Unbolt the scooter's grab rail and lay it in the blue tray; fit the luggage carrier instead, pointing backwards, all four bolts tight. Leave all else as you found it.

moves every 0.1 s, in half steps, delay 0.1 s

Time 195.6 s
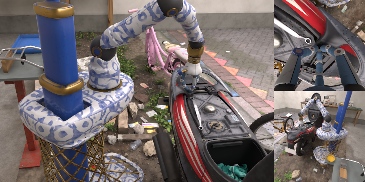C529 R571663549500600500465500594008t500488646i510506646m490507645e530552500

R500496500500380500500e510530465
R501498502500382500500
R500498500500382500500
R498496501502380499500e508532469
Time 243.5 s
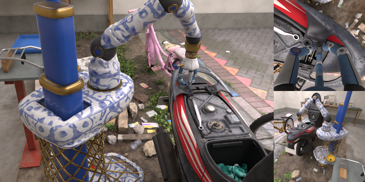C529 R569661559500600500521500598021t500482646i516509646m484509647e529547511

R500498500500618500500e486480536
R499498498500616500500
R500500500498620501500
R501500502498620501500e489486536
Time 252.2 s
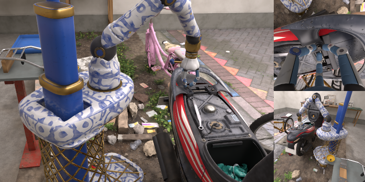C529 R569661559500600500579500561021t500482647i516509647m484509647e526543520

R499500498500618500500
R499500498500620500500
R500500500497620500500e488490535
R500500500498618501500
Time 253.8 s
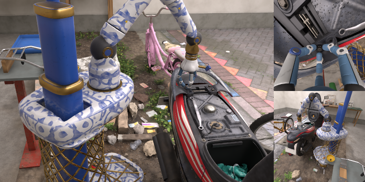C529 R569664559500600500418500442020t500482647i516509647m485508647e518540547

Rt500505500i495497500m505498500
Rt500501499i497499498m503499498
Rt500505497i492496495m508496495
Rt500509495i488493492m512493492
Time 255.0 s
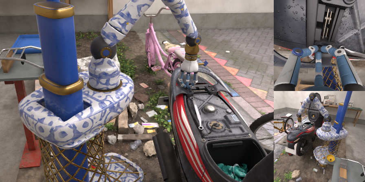C529 R569664559500600500502500400008t500488645i509508645m489503646e521540538

R500498500503380500500e513504460
R500498500502382499500i492489493m514498493
R500498500500382500500
R498498501501380502500e514508458
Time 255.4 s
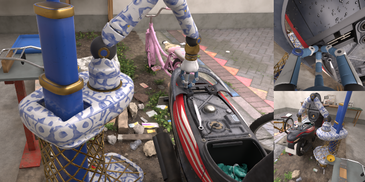C529 R569664559500600499580499440008t500488645i510508646m490504646e523541531

R498498501501382502500i491488493
R498498501503380500500
R498498501500382500500e514512458
R498498501500380500500
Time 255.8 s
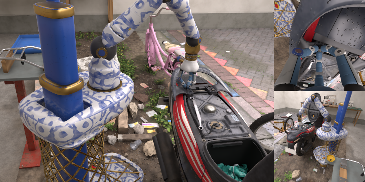C529 R569664559500600500597500524007t500488645i510506645m490505646e526543522

R498498501501380502500
R498498501501382502500i493492495m514497493
R498498501500380500500
R497498500500382500500e513522460
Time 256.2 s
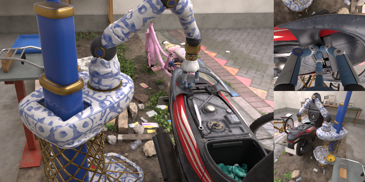C529 R569664559501600500541500591006t500488645i510504645m491505646e529547514

R497498500501382502500
R497498500501382502500i492494495m513495493
R497498500500382500500e511526464
R497498500500382500500
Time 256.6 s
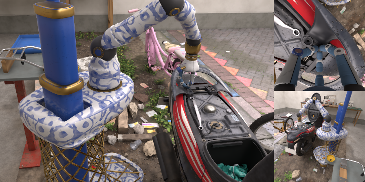C529 R569664559500600500455500589007t500488645i511503645m491506646e532553506

R497498500500382500500i490495495m512494493
R497498500500380500500e512530465
R499498498500382500500
R499498498502382499500
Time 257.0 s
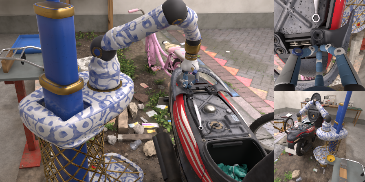C529 R569664559500600500402500521008t500488645i511504646m490505646e535559499

R499498498502416499500
R499498498500462500500i489495494
hold
hold
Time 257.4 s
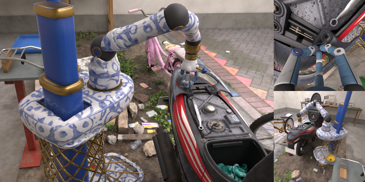C529 R569664559500600500402500482008t500488646i511504645m490505646e535561497

Rt500506497i493497496m508496495
Rt500501499i498499499m502499499
Rt500499500i501500500m499500500
Rt500499500i501501500m499501500
Rt500498500i502501500m499501500
Rt500498500i502501500m499502500
Rt500498500i502501500m498502500
Ri502502500m497502500
Rt500499500i502503500
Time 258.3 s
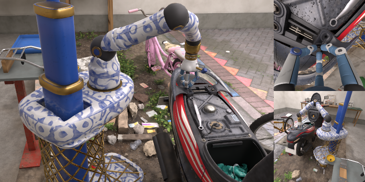C529 R569663559500600500401500483015t500484646i514505646m487507646e535561497

Rt500499500i502503501m498501500
R500498500500516500500t500498500e499502498
R500494500500560500500
R500490500500600500500i500501500m499501500
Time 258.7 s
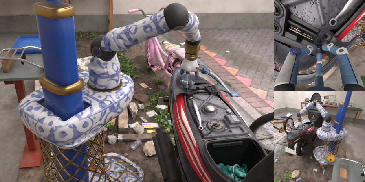C529 R569663559500600500400500493020t500482646i516508646m485508646e535560498

R498488501500616500500i500501500e487464527
R500492500498618501500e488470526
R500496500498620501500e489470530
R501498502500618500500
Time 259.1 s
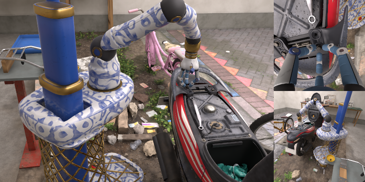C529 R569661559500600500430500571021t500481646i516509646m484509646e532553504

R500500500500620500500
R500500500500618500500
R500498500498620501500e486478533
R500498500498620501500
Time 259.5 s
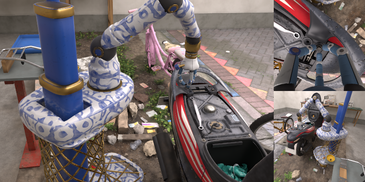C529 R569661559500600500524500597021t500481646i516509646m484509646e529547512

R500500500500618500500
R500500500500620500500
R500500500500618500500e489486533
R500500500500620500500
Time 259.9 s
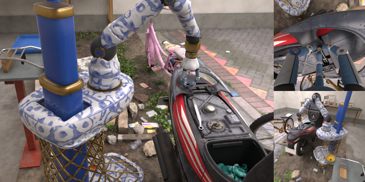C529 R569661559500600500585500552021t500481646i516509646m484509646e526543520

R499500498498618501500
R500500500498618501500
R500500500499618498500e486490533
R500500500499618498500
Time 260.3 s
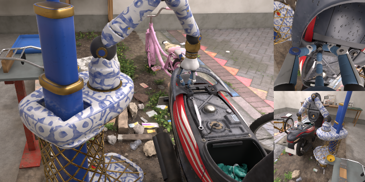C529 R569661559500600500594500466021t500481646i516509646m484509646e523540528

R500498500500618500500
R500498500500618500500
R500500500498620501500
R500500500498618501500e491498532
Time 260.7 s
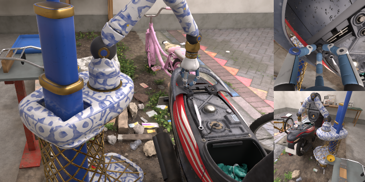C529 R569661559500600500532500405021t500481646i516509646m484509646e520539536

R500502500499620498500
R500504500499618498500
R498506501497620500500
R500508500498604501500
